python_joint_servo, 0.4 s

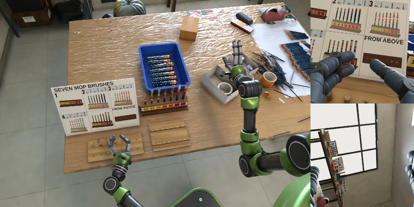R joints 25 5 131 0 -70 0, 598 -461 1160, 88 -41 26, -23 11 97, 126, tips 0 -75 146, 12 74 147, -12 74 147. L joints 16 0 83 92 -74 -7, 632 188 873, 95 -30 0, -30 -95 0, 22, tips 0 20 146, 12 -19 147, -12 -19 147. Torso joints 583. Base. Camera 195 296 1912, 41 -32 -85, -57 -82 3
right.servo_j([0.437, 0.080, 2.283, 0.003, -1.227, -0.003])
right.gripper.move(0.126)
right.move_thumb(0.000, -0.075, 0.146)
right.move_index(0.012, 0.074, 0.147)
right.move_middle(-0.012, 0.074, 0.147)
left.servo_j([0.278, 0.001, 1.454, 1.611, -1.287, -0.125])
left.gripper.move(0.022)
left.move_thumb(0.000, 0.020, 0.146)
left.move_index(0.012, -0.019, 0.147)
left.move_middle(-0.012, -0.019, 0.147)
torso.move(0.583)
base.move(0.000, 0.000, 0.000)

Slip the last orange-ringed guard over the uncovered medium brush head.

right.servo_j([0.437, 0.079, 2.283, 0.002, -1.225, -0.002])
left.servo_j([0.404, 0.113, 1.167, 1.632, -1.385, -0.298])
left.move_middle(-0.012, -0.018, 0.147)
